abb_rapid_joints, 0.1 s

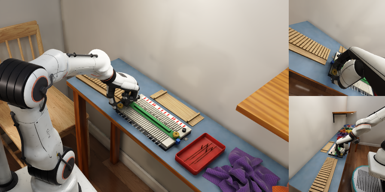R joints -31 -17 136 -45 38 46, 460 182 51, -1 -1 -100, 100 0 -1, 31, tips 21 40 176, 34 92 178, 9 92 178, -14 57 93, -31 56 84. Torso joints 339. Base. Camera -182 -648 936, 53 57 -62, 77 -63 8
MoveAbsJ [-31.1,-16.7,136.0,-44.7,38.5,46.0], vmax, fine, tool0;
g_MoveTo 30.6;
Set_thumb [20.7,40.2,176.4];
Set_index [33.6,92.3,177.8];
Set_middle [8.9,92.0,177.6];
Set_ring [-14.4,57.3,93.4];
Set_little [-30.6,55.6,84.2];
Set_torso [339.3];
Set_base [0.0,0.0,0.0];

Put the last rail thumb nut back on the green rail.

MoveAbsJ [-31.2,-16.3,136.7,-45.6,37.4,47.6], vmax, fine, tool0;
Set_thumb [20.9,40.2,176.4];
Set_index [33.7,92.9,177.9];
Set_ring [-14.1,57.1,93.1];
Set_little [-30.2,55.8,83.8];
Set_base [-0.1,0.1,0.0];
